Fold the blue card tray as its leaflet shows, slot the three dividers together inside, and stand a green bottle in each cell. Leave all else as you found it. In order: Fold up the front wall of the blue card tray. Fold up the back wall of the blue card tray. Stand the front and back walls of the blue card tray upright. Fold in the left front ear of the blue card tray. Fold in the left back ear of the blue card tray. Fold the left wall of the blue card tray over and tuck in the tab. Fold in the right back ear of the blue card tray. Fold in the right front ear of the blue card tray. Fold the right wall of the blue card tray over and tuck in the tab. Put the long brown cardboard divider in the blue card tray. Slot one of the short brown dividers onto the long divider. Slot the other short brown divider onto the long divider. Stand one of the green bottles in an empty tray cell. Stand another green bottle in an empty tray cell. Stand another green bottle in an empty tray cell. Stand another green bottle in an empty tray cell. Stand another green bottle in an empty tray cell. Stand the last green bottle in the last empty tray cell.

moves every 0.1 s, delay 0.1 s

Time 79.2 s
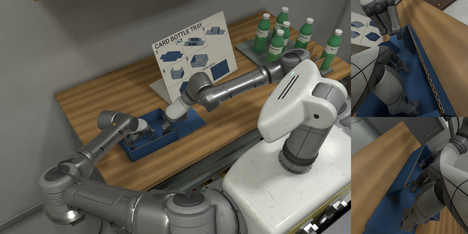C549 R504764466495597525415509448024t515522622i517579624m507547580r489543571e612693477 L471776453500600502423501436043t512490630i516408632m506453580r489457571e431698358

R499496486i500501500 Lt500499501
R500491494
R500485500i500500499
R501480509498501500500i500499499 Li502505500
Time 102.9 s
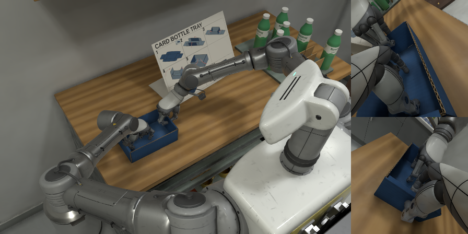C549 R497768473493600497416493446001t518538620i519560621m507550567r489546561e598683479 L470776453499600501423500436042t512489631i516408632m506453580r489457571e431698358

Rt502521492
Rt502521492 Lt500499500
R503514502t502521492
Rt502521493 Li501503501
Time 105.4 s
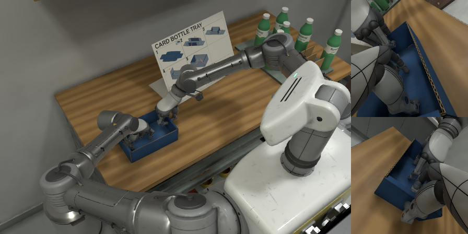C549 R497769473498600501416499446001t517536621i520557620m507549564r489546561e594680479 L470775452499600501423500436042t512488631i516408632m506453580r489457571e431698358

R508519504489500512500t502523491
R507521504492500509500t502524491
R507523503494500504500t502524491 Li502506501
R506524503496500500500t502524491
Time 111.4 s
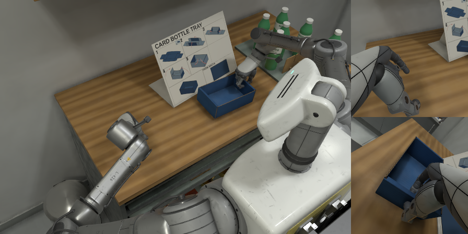C549 R584768530500600500415500447001t517537622i519560622m507548567r489546561e638682476 L472745446542587528555500416042t512490631i516409632m506453580r489457571e434720328

R501495499499500501500t499496500i499504500
R500493499499500502500t498491500i498511501m500499505r500498505
R499486498499500502500t498489500i498514501m500498508r500499506
R500475498500500500500t498489500i498514501m500499509r500499506e503485501
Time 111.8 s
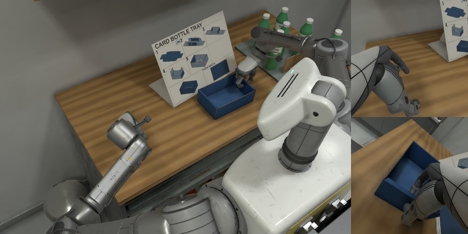C549 R584767530500600499416499447011t516531622i518568622m507548570r489545563e639681476 L472745446542587528555500416042t512490631i516409632m506453580r489457571e434720328

R501467498501502499500m500500507r500499506
R502466498501507499500
R504469498500512500500t500499500m500500503r500499503
R505471499500516501500
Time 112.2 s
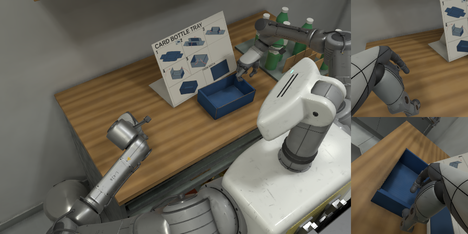C549 R585754530501600500412501452025t515522622i517579623m507547579r489544570e644673475 L472745446542587528555500416042t512490631i516409632m506453580r489457571e434720328

R506474499500519501500r500500501
R507474499500520500500
R507474499500520500500e519478490
R506474499500520501500e518478489
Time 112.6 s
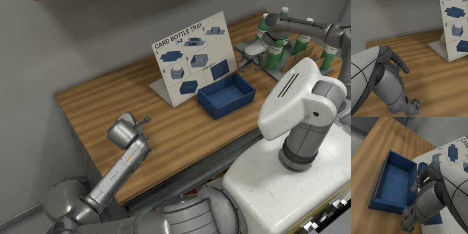C549 R588744530501600500403501477024t515522622i517579623m507547580r489544571e655665471 L473745446542587528555500416042t512490631i516409632m506453580r489457571e434720328

R506475498500520501500e518480488
R507476498500519501500e516480488
R507476499500520501500
R507477500500520501500
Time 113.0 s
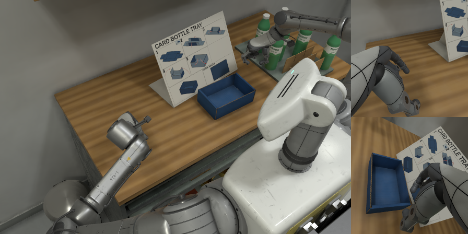C549 R590734530500600500400500506024t515522622i517579623m507547580r489544571e663655465 L472745446542587528555500416042t512490631i516409632m506453580r489457571e434720328

R507478500500520500500
R507478500500520500500
R506478500500519500500
R507479500500520500500
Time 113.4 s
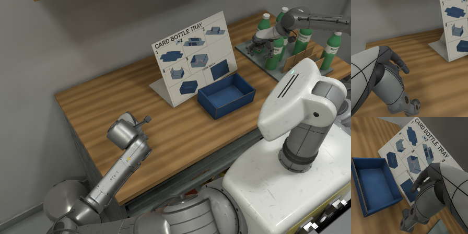C549 R594725531499600499406500535024t515522622i517579623m507547580r489544571e669647460 L472745446542587528555500416042t512490631i516409632m506453580r489457571e434720328

R507480501500520500500
R507481501501520500500
R507482501501520499500
R508482502500520499500
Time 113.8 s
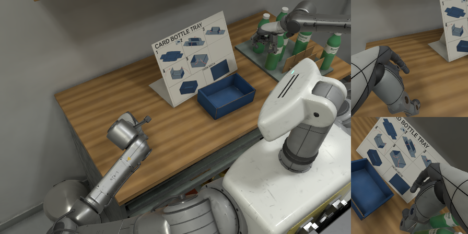C549 R597717532500600500420500560024t515522622i517579623m507547580r489544571e673643455 L472745446542587528555500416042t512490631i516409632m506453580r489457571e434720328

R507482502500520500500
R507483502500520500500
R506486501500516500500
R503492500501509500500
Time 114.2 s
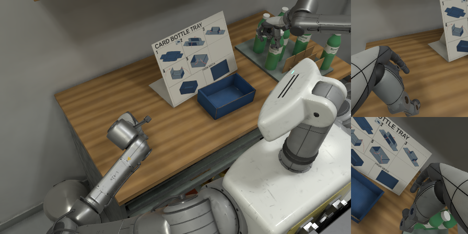C549 R600710534500600499440501580024t515522622i517579623m507547580r489544571e676640451 L472745446542587528555500416042t512490631i516409632m506453580r489457571e434720328

hold
R500499498
hold
hold
hold
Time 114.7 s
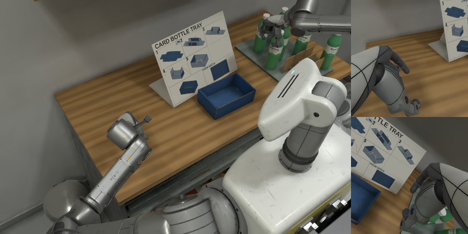C549 R600709534500600500444500583024t515522622i517579623m507547580r489544571e676640451 L472745446542587528555500416042t512490631i516409632m506453580r489457571e434720328

R500498497
hold
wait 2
B500498500
B500490500
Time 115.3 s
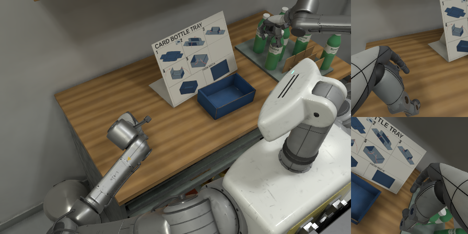C549 R601709533500600500444500583024t515522622i517579623m507547580r489544571e677640450 L472745446542587528555500416042t512490631i516409632m506453580r489457571e434720328

R500499498 B499479500
B499467500
B499457500
R505501502 B498449500
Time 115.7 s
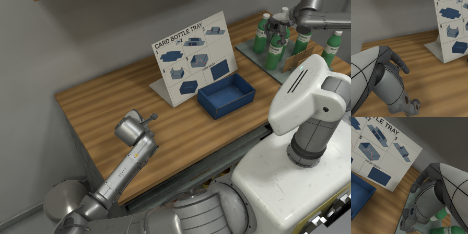C549 R608708538501600500444500583024t515522622i517579623m507547580r489544571e683640455 L480746451542586528555500416042t512490631i516409632m506453580r489457571e440720332

B498443499
B498438499
B498437500
B498438500
